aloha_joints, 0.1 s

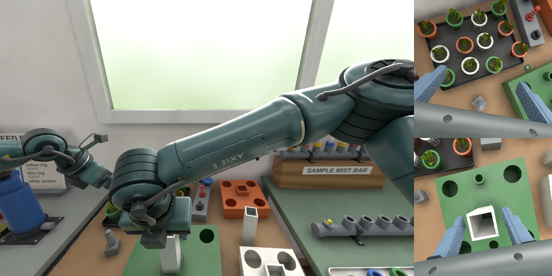R joints 124 -1 -101 107 -80 75 105, 349 84 195, 35 0 -94, 1 -100 0, 58. L joints 120 70 -111 109 -81 61 4, 500 284 205, 43 -30 -85, -56 -83 0, 110. Torso joints 263. Base. Head 0 20. Camera 123 0 502, 94 0 -34, 0 -100 0
[2.087, 1.223, -1.943, 1.909, -1.406, 1.072, 0.071, 1.00, 2.170, -0.021, -1.762, 1.871, -1.392, 1.312, 1.837, 0.53, 0.263, 0.000, 0.000, 0.000, -0.002, 0.351]

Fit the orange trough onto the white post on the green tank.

[2.086, 1.223, -1.943, 1.909, -1.406, 1.071, 0.070, 1.00, 2.182, -0.008, -1.742, 1.829, -1.363, 1.342, 1.790, 0.53, 0.263, 0.000, 0.000, 0.000, -0.001, 0.352]
